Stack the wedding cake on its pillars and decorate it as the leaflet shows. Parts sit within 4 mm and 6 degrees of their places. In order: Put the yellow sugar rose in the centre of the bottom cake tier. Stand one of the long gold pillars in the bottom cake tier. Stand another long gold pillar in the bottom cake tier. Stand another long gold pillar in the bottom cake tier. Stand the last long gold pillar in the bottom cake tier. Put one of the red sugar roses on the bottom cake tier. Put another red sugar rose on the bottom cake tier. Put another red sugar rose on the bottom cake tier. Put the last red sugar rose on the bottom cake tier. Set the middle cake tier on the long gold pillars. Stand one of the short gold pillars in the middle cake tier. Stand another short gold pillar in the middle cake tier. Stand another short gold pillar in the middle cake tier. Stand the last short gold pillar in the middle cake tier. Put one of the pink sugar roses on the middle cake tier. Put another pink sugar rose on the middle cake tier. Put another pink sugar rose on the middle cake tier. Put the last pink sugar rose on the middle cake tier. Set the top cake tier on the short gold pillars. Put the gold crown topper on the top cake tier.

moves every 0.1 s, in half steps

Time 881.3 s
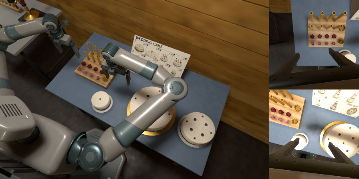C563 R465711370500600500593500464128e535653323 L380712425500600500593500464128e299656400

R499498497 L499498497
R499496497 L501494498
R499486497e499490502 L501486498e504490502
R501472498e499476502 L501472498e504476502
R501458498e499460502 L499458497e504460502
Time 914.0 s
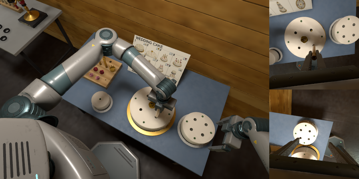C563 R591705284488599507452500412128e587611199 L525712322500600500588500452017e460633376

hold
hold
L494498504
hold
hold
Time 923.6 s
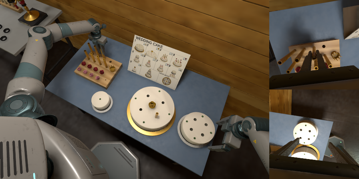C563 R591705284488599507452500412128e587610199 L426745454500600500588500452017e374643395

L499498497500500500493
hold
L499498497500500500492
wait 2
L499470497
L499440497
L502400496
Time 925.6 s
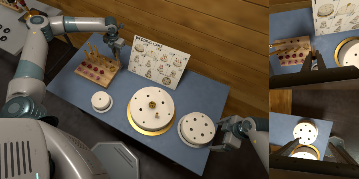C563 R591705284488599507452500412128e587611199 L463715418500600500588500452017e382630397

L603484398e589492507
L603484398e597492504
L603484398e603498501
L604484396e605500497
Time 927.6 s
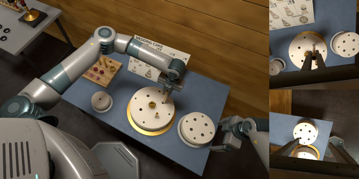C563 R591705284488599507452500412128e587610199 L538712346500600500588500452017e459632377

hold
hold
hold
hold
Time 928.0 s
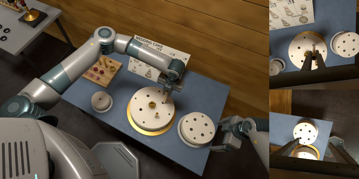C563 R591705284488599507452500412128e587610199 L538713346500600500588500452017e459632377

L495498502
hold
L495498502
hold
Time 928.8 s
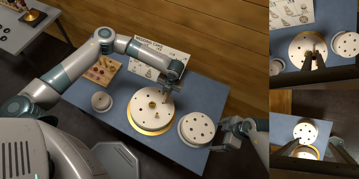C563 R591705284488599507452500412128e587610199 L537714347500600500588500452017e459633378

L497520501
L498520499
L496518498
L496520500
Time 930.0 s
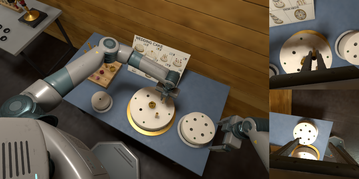C563 R591705284488599507452500412128e587610199 L537738347500600500588500452017e460645375

L496546498
L497526501
L496514500
hold
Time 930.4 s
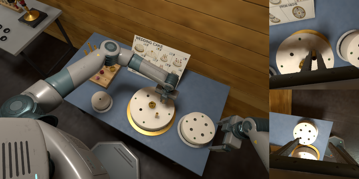C563 R591705284488599507452500412128e587610199 L537743347500600500588500452017e460649374

hold
L497500501500500500513
hold
L498498499
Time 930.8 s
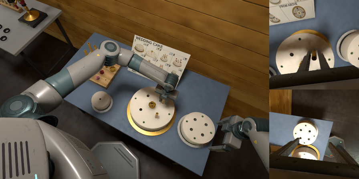C563 R591705284488599507452500412128e587610199 L537743347500600500588500452030e460650374

hold
L498492499
L498470499
L497440501
L495402502
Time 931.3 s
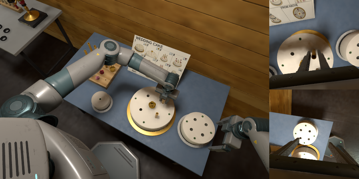C563 R591705284488599507452500412128e587610199 L537740347500600500588500452030e460648374

L490378506e489426521
L474368520
L453378539
L428410562
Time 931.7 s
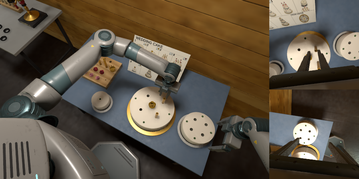C563 R591705284488599507452500412128e587611199 L534720350500600500588500452030e456635379

L407446581
L395480592e395484557
L389498596e388494553
L389508596e384498547
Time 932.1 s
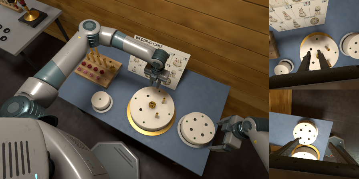C563 R591705284488599507452500412128e587610199 L519714364501600500588500452030e439631389

L389512596e383502541
L389512599e386506534
L388514598e384506529
L389512599e390502523
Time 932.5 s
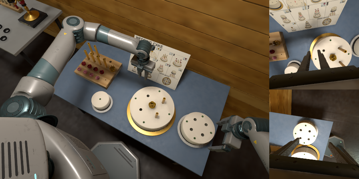C563 R591705284488599507452500412128e587610199 L502716380501600500587500452030e419631396

L388512598500500500506
L388512598
L389512599
L389512599
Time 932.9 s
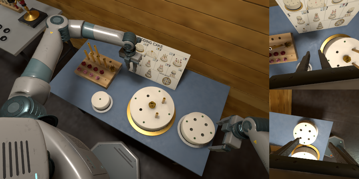C563 R591705284488599507452500412128e587611199 L484718396501600500587499452036e400632398

L389512599e409500499
L390512597
L390512597
L390512597
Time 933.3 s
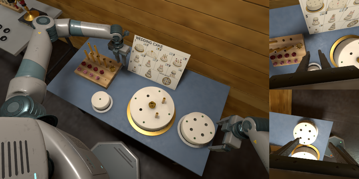C563 R591705284488599507452500412128e587611199 L466721412501600500587499451036e384632398

L389512599
L389512599e438504489
L389512599e449500490
L390512597
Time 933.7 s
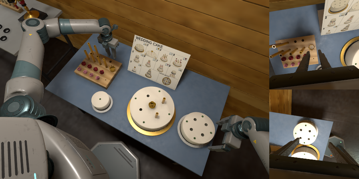C563 R591705284488599507452500412128e587611199 L448723428501600499587499451036e372633396

L390510597
L389512596
L390512597
L390510597
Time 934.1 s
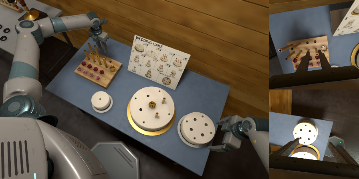C563 R591705284488599507452500412128e587611199 L431725445501600499587499451036e366634394

L394510594e502510501
L407508581e508506502
L427506564
L454502537
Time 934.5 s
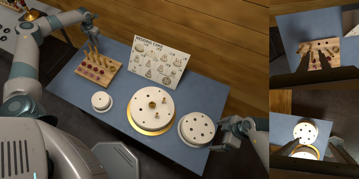C563 R591705284488599507452500412128e587611199 L415727459501600499587499451036e365635394

hold
hold
hold
hold
hold
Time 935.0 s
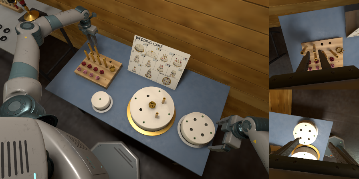C563 R591705284488599507452500412128e587611199 L412727461500600500587500452036e365636394

hold
hold
L502498496
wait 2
L503520495
L503542495
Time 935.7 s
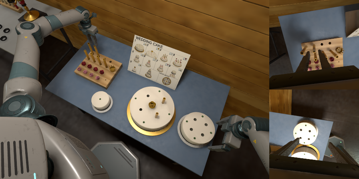C563 R591705284488599507452500412128e587611199 L413728461500600500587500452036e365636394

L503566495
L501574498
L501568498
L499552497
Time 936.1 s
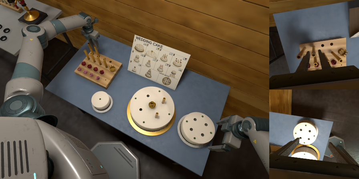C563 R591705284488599507452500412128e587611199 L413739461500600500587500452036e369642394

L499532497
L499518497
hold
hold
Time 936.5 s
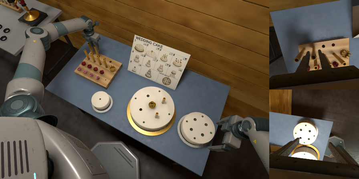C563 R591705284488599507452500412128e587611199 L413744461500600500587500452036e370644394

L501498498
L501496498500500500476
hold
hold
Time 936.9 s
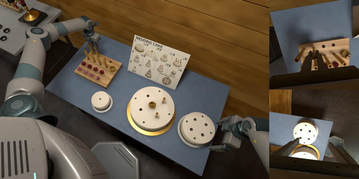C563 R591705284488599507452500412128e587611199 L413744461500600500587500452017e370644394

L500498496500500500492
hold
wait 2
L499498497500500500500
L501492498
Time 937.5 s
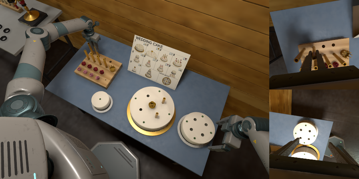C563 R591705284488599507452500412128e587611199 L413744461500600500587500452017e370644394

L501470498
L501440498e494472504
L500404496e479452501
L501378494e472444497
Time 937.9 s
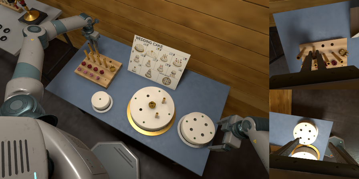C563 R591705284488599507452500412128e587611199 L413737461500600500587500452017e368640394

L505364487e471440496
L511360479
L521364463
L533374447
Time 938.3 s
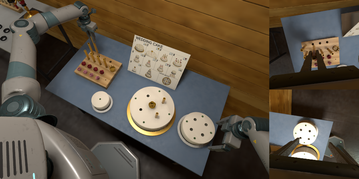C563 R591705284488599507452500412128e587610199 L415715458500600500587500452017e362630393

L549392426
L561412410
L569440394
Re500502504 L576462386e502484501
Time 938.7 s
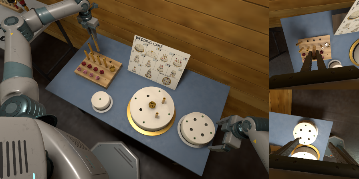C563 R591705284488599507452500412128e587610199 L423700446500600501588500452017e357626391

L580484381e513486505
L579500379
L582510378
L582516378
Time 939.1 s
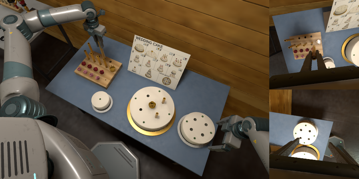C563 R591705284488599507452500412128e587610199 L436699427500600501588501452017e359624392

L581516380
L579518379
L579516379e563504518
L579516379e573502519
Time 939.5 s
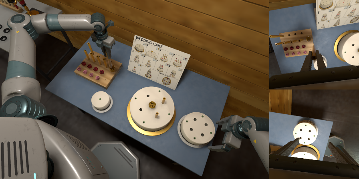C563 R591705284488599507452500412128e587610199 L450702408500600501588501452017e366625394

L579516379e582502519
L579516379e592502517
L580516381
L580516381
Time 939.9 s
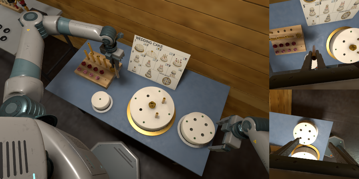C563 R591705284488599507452500412128e587610200 L463705388500600500588501452017e379625397

L580514381
L578516381
L578516381e623512502
L578516381e629510494
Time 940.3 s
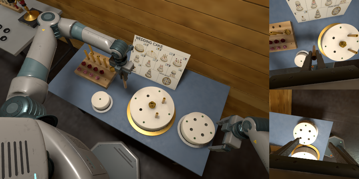C563 R591705284488599507452500412128e587610199 L476708369500600500588500452017e398627398

L578514381e635512486
L578514382e633514480
L578516382e635516472
L576516386
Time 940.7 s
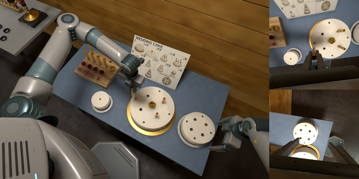C563 R591705284488599507452500412128e587611199 L489710350500600500588500452017e420629396

L566514401
L551510421
L529504452
L513500475
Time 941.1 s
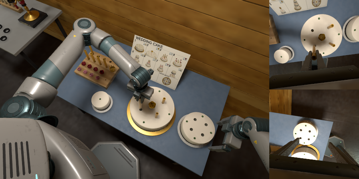C563 R591705284488599507452500412128e587610199 L499712336500600500587500452017e436631390

hold
hold
hold
hold
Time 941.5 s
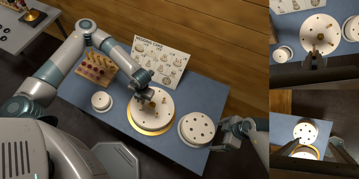C563 R591705284488599507452500412128e587610199 L500712335500600500588500452017e437631390

hold
L497500501
L494500504
hold
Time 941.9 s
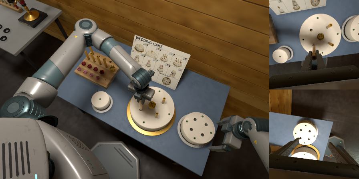C563 R591705284488599507452500412128e587610199 L500713335500600500588500452017e437631390

hold
hold
hold
L497508501
L497516501
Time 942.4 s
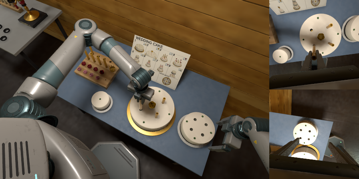C563 R591705284488599507452500412128e587610199 L499713335500600500587500452017e436632390

L497522501
L498522499
L498520499
L498518499
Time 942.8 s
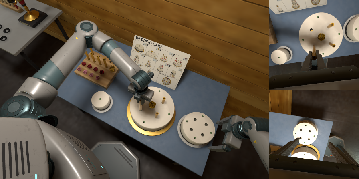C563 R591705284488599507452500412128e587610199 L500717335500600500588500452017e436634390

L497520501
L496524500
L496536500
L498548499
